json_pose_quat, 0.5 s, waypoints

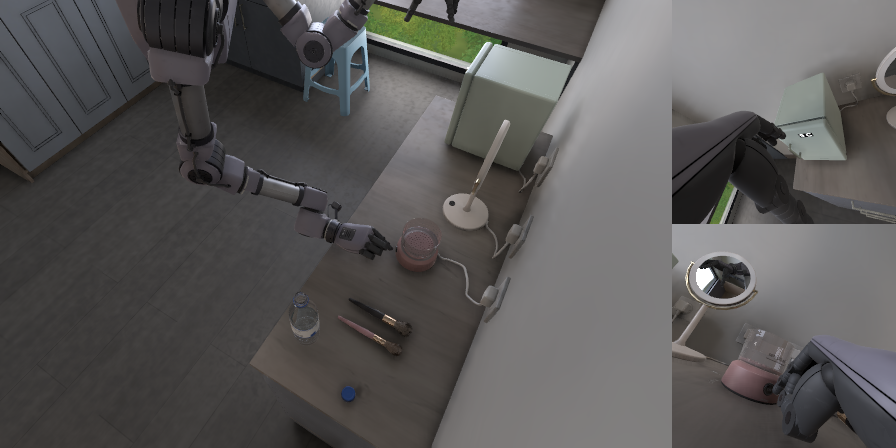R 414 -306 29, 78 -25 -57, 45 -42 79, 0, tips 21 44 81, 21 49 125, 5 44 74, -11 40 66, -27 37 60. L 556 198 384, 0 0 -100, -100 0 0, 96, tips 15 12 123, 26 -105 124, 5 -106 125, -16 -106 122, -40 -102 103. Base. Camera 248 -839 930, 3 57 -82, 100 -5 0
{"right": {"position": [0.414, -0.306, 0.029], "rotation": [0.333, 0.779, 0.423, 0.321], "gripper": 0.000, "thumb": [0.021, 0.044, 0.081], "index": [0.021, 0.049, 0.125], "middle": [0.005, 0.044, 0.074], "ring": [-0.011, 0.040, 0.066], "little": [-0.027, 0.037, 0.060]}, "left": {"position": [0.556, 0.198, 0.384], "rotation": [0.000, 0.707, -0.707, 0.000], "gripper": 0.096, "thumb": [0.015, 0.012, 0.123], "index": [0.026, -0.105, 0.124], "middle": [0.005, -0.106, 0.125], "ring": [-0.016, -0.106, 0.122], "little": [-0.040, -0.102, 0.103]}, "base": [0.000, 0.000, 0.000]}

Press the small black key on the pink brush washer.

{"right": {"position": [0.356, -0.299, 0.080], "thumb": [0.021, 0.044, 0.080], "index": [0.020, 0.047, 0.124], "ring": [-0.011, 0.040, 0.067]}, "left": {"position": [0.555, 0.198, 0.384]}}
